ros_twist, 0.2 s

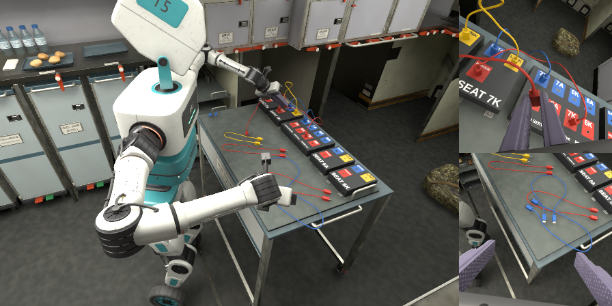R 429 -228 1068, 6 62 -78, 99 -10 0, 128. L 506 504 981, 65 31 -69, 74 -47 49, 15. Base. Camera 387 -817 1728, -10 76 -64, 99 14 1

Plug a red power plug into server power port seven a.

right_twist: {linear: {x: 0.000, y: 0.000, z: 0.000}, angular: {x: 0.00, y: 0.00, z: 0.00}}
right_gripper: {position: 0.128}
left_twist: {linear: {x: 0.133, y: -0.010, z: -0.060}, angular: {x: 1.22, y: 0.21, z: -0.82}}
left_gripper: {position: 0.000}
cmd_vel: {linear: {x: 0.000, y: 0.000}, angular: {z: 0.00}}
